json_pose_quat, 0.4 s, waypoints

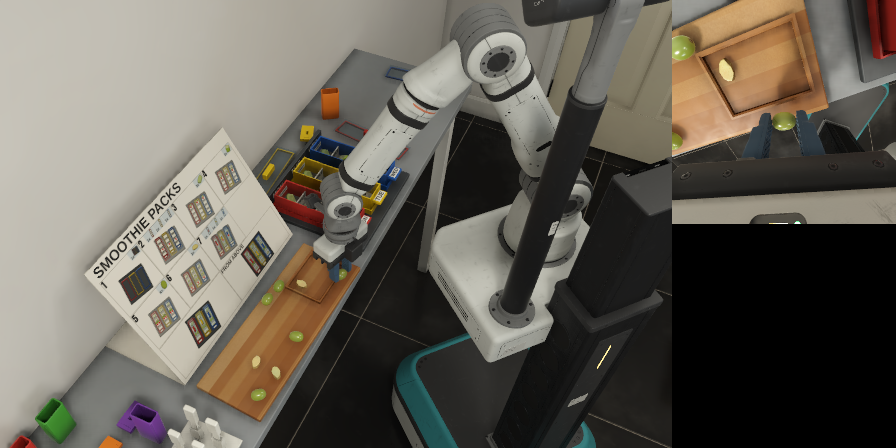R 147 421 904, -1 0 -100, 41 -91 -1, 27. Base. Camera -616 748 2003, 61 -25 -75, -38 -92 0
{"arm": {"position": [0.147, 0.421, 0.904], "rotation": [0.003, -0.978, -0.210, 0.002], "gripper": 0.027}, "base": [0.000, 0.000, 0.000]}

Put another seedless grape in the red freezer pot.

{"arm": {"position": [0.210, 0.402, 0.943], "rotation": [0.002, -1.000, 0.031, 0.003], "gripper": 0.026}, "base": [-0.001, 0.000, 0.001]}
